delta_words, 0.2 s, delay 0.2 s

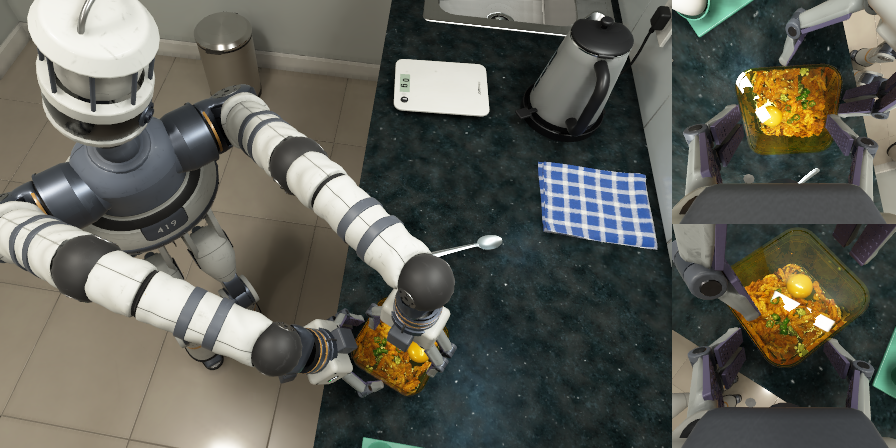R 50 828 239, 55 81 21, 35 0 -94, 99. L 115 782 245, 2 100 -1, -82 2 57, 103. Camera 1766, 0 86 51, 100 0 0

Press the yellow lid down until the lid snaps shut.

R right 1 near 1 L right 33 up 2 near 18 tipnear 6 ccw 2 tipright 9 close 49
